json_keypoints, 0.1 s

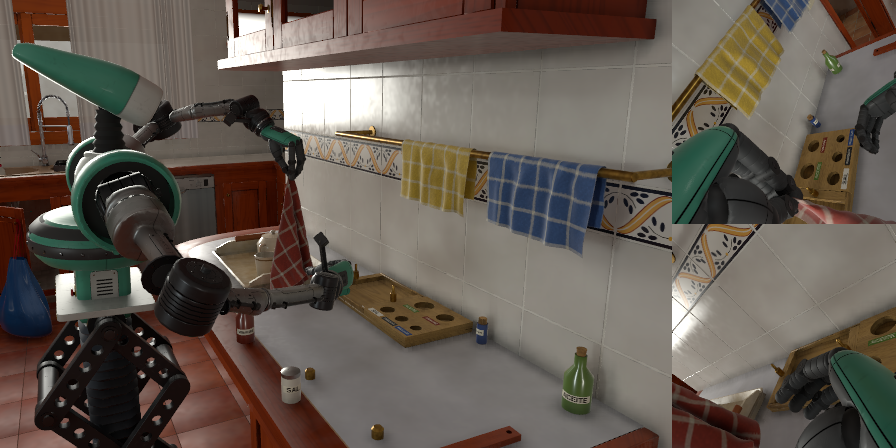R 450 -150 175, -8 98 -18, 100 8 -2, 46, tips 15 16 124, 21 77 125, 4 78 125, -13 78 122, -27 80 109. L 449 29 376, 16 -12 -98, -58 79 -19, 0, tips 15 -47 123, 22 -52 126, 5 -48 125, -12 -47 122, -28 -49 109. Base. Camera -86 -1313 591, 43 87 -23, 90 -45 -1
{"right": {"points": [460.0, -267.3, 197.1, 417.2, -152.4, 175.5, 483.2, -147.1, 174.4], "thumb": [15.2, 16.3, 124.0], "index": [21.0, 77.4, 125.3], "middle": [3.9, 77.7, 124.9], "ring": [-12.6, 78.1, 121.6], "little": [-27.3, 80.2, 109.5]}, "left": {"points": [430.3, 44.1, 493.8, 443.3, 37.3, 374.3, 455.0, 21.5, 378.1], "thumb": [14.7, -46.7, 123.2], "index": [21.7, -52.2, 126.2], "middle": [5.2, -48.2, 125.0], "ring": [-12.2, -46.9, 121.6], "little": [-28.0, -48.9, 109.5]}, "base": [0.0, 0.0, 0.000]}

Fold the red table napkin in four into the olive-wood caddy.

{"right": {"thumb": [15.3, 16.7, 124.0], "index": [20.9, 77.3, 125.3], "middle": [4.0, 77.1, 124.9], "ring": [-12.6, 77.6, 121.7], "little": [-27.3, 80.4, 109.4]}, "left": {"points": [428.4, 41.0, 493.8, 442.4, 37.7, 374.2, 454.0, 21.1, 377.8], "thumb": [19.8, -80.5, 102.3], "index": [18.7, -27.5, 113.9], "middle": [5.0, -37.7, 119.1], "ring": [-12.1, -47.6, 121.6], "little": [-27.9, -49.8, 109.4]}, "base": [-0.1, -0.1, 0.000]}
